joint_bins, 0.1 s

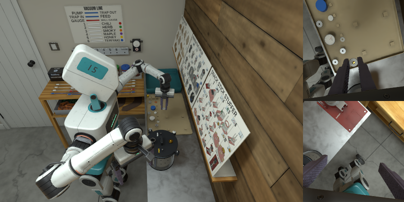R joints 162 50 -126 88 -49 115 -101, 359 -338 1295, 0 0 -100, -72 -70 0, 128. L joints 110 61 -96 109 -77 98 -41, 420 299 1061, 0 1 -100, 100 2 0, 21. Torso joints 393. Base. Camera 481 -702 1997, -11 75 -66, 99 15 -1

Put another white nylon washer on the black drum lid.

128 128 128 128 128 128 128 255 128 113 131 121 131 129 136 1 128 128 128 128
